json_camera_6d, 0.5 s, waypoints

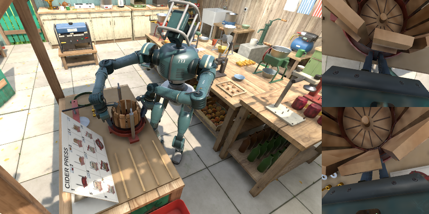R -324 102 1057, 15 71 69, 42 59 -69, 18. L -125 49 1133, -36 81 46, -42 -59 69, 17. Base. Camera 846, 5 -77 -64
{"right": {"position": [-0.324, 0.102, 1.057], "rotation": [0.895, -0.397, 0.205, 0.419, 0.587, -0.692], "gripper": 0.018}, "left": {"position": [-0.125, 0.049, 1.133], "rotation": [-0.831, -0.055, -0.553, -0.421, -0.587, 0.691], "gripper": 0.017}, "base": [0.000, 0.000, 0.000]}

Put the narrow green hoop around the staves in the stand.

{"right": {"position": [-0.324, 0.103, 1.057], "rotation": [0.894, -0.395, 0.209, 0.421, 0.589, -0.690], "gripper": 0.024}, "left": {"position": [-0.125, 0.050, 1.134], "rotation": [-0.828, -0.051, -0.559, -0.429, -0.585, 0.688], "gripper": 0.024}, "base": [0.000, 0.000, 0.000]}
